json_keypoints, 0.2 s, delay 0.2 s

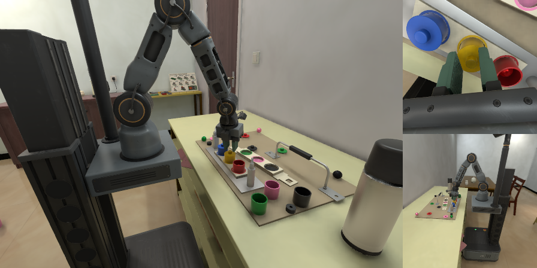R 407 -23 851, 16 14 -98, 64 -77 0, 26. Base. Camera 90 -632 1181, 28 89 -37, 95 -31 -4
{"arm": {"points": [387.7, -39.5, 967.9, 392.4, -5.5, 850.6, 421.7, -40.9, 850.5]}, "base": [0.0, 0.0, 0.000]}

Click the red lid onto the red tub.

{"arm": {"points": [437.4, 19.1, 995.6, 440.2, 51.9, 877.2, 467.7, 6.6, 877.2]}}
